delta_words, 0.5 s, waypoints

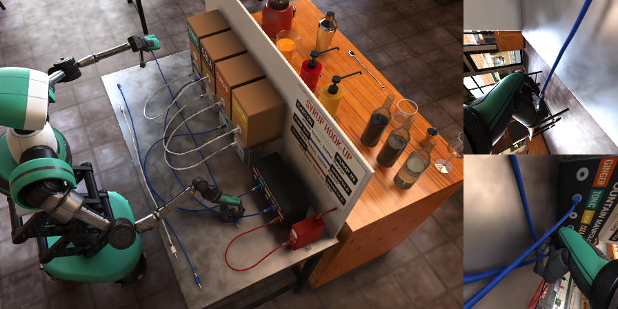R 10 1388 608, 24 67 -70, 89 13 43, 3, tips 17 33 107, 18 59 108, 6 43 67, -10 40 59, -21 40 54. L -443 1347 1589, -37 68 63, -91 -14 -39, 2, tips 19 -35 106, 18 -59 107, 7 -45 62, -10 -43 55, -22 -42 50. Base. Camera 2192, 0 83 56, 100 0 0

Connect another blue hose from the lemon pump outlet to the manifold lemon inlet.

R right 12 up 6 away 4 tipaway 0 close 3t503523485i505478485m500501496r500501497l500501498 L right 1 tipaway 0 close 2t501489495i501508496m500500499r500500500l500500500 B500500500
